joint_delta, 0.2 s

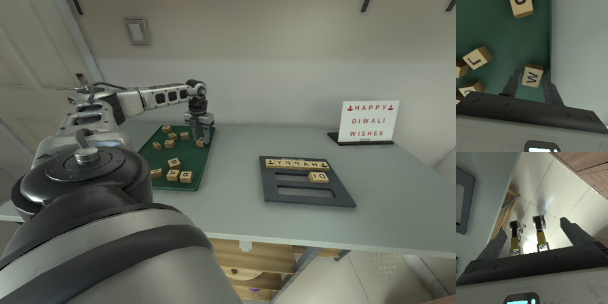R joints 104 36 -80 108 -74 104 -105, 386 -116 184, 0 0 -100, 0 -100 0, 110. L joints 77 90 -81 82 -90 87 20, 350 583 31, 0 0 -100, 48 -88 0, 44. Torso joints 344. Base. Head 52 37. Camera 93 68 390, 49 63 -61, 79 -62 0

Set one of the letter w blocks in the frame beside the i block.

L498500499500500498500476 B500500500
